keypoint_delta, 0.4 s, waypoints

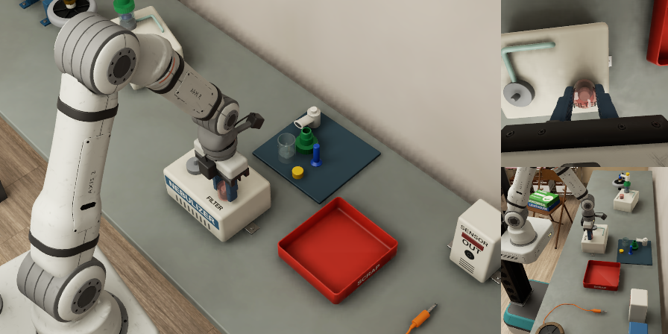R -121 1305 1066, 0 100 0, 66 0 -75, 32. Base. Camera 2229, -4 76 65, 100 5 0

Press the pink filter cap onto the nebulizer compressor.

R500514500521500475479500523 B500500500
